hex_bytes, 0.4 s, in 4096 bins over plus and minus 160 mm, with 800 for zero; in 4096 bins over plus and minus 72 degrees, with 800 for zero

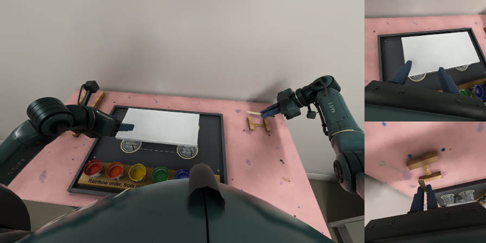R 347 492 455, -58 80 18, -25 4 -97, 8. L -199 400 330, 31 77 55, 87 0 -49, 64. Base. Head 6 50. Camera 554, 0 77 64, 100 0 0

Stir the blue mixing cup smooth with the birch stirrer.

481A5E6B783C84954FFFF8008008008008008006B9800800800800800
